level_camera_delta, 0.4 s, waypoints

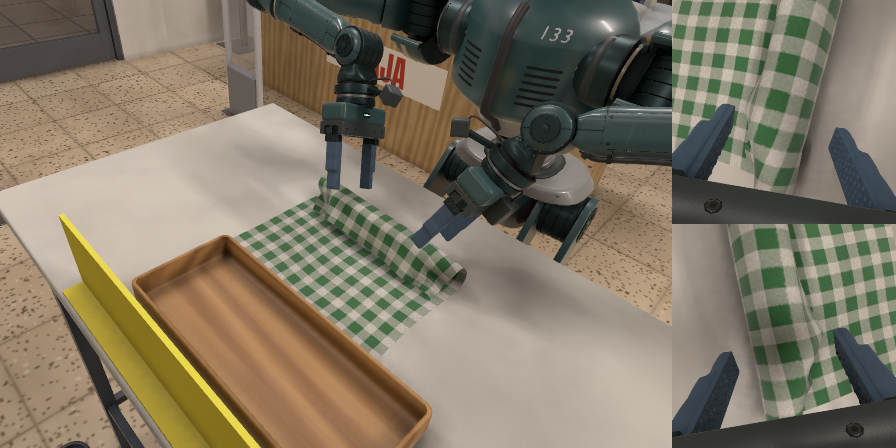R 54 435 655, 0 86 -51, -67 -38 -63, 75. L 175 435 530, -51 86 3, 66 36 66, 75. Base. Camera 498, 4 62 78, 100 -7 0

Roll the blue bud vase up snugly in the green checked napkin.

R500527484499499500500 L484527502500501501500 B500500500
